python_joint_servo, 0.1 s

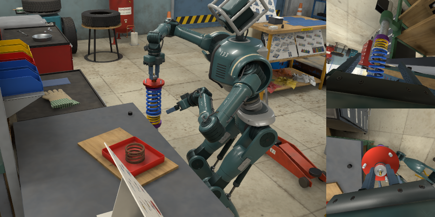R joints 107 43 -96 111 -77 92 123, 415 -159 978, 0 -1 -100, -83 -56 0, 30. L joints 54 34 -94 138 7 -64 61, 319 -42 843, 50 -63 -59, 78 63 -1, 105. Torso joints 331. Base. Camera 680 1502 1602, -17 -88 -43, -98 18 2
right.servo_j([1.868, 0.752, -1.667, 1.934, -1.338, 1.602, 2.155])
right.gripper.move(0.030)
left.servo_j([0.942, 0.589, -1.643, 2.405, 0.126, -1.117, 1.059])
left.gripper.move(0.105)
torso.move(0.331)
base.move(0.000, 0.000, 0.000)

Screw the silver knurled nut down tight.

right.gripper.move(0.045)
